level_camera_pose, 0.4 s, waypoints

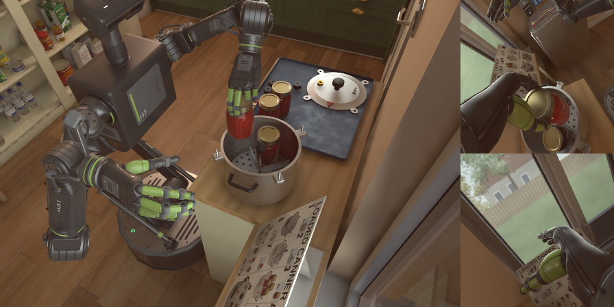R -112 487 355, 92 25 29, 34 -20 -92, 96, tips 15 -12 123, 21 106 124, 4 106 125, -13 107 122, -28 104 102. L -1 600 684, 0 100 0, 29 0 96, 64, tips 15 -7 125, 24 -87 126, 6 -85 125, -10 -42 56, -22 -42 51. Base. Camera 898, -3 77 64, 100 4 0
R472622339592525529534480408096t500500500i500500500m500500500r500500500l500500500 L500650421500600500529500596064t500500500i500500500m500500500r500500500l500500500 B500500500

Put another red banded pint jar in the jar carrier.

L500675421501600500529499596050t502462493i498519499m500520496r500500501
